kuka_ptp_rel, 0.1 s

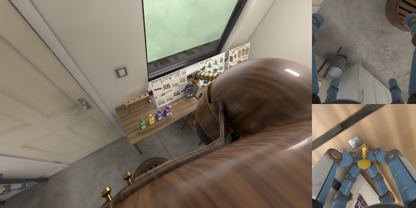R joints 85 75 -119 71 85 -58 -110, 490 -762 837, 0 0 -100, -18 98 0, 22, tips 0 -20 179, 21 -1 179, 0 22 179, -22 0 178. L joints -75 -66 103 137 82 -116 117, 366 513 1194, 0 0 -100, 0 -100 0, 195, tips 0 110 179, 110 0 179, 0 -110 179, -110 0 179. Torso joints 499. Base. Head -35 55. Camera 93 -42 1733, 47 -33 -82, -57 -82 0

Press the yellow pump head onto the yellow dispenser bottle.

R: GRIP(7.5)
R: SET_thumb({thumb_x 0.0, thumb_y 1.0, thumb_z -1.0})
R: SET_index({index_x -2.0, index_y 0.0, index_z -1.0})
R: SET_middle({middle_x 0.0, middle_y -2.0, middle_z -1.0})
R: SET_ring({ring_x 2.0, ring_y 0.0, ring_z -1.0})
